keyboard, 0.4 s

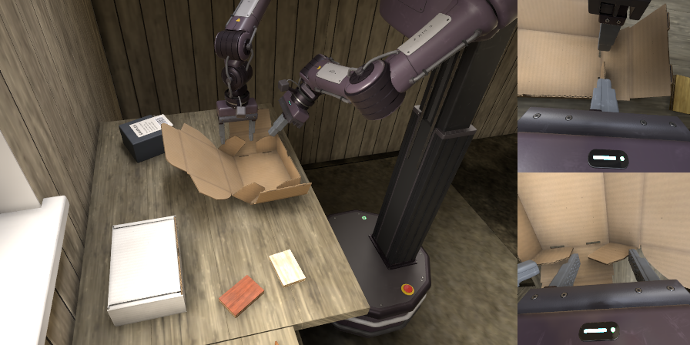R -57 689 924, -3 100 -1, -97 -3 -25, 76. L 52 687 954, -60 80 -9, -23 -6 97, 0. Base. Camera 1565, 1 67 74, 100 -1 0

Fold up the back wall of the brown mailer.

R> d25 r3 w6 q1 x1 L> d2 f1 s1 i4 e4 j6
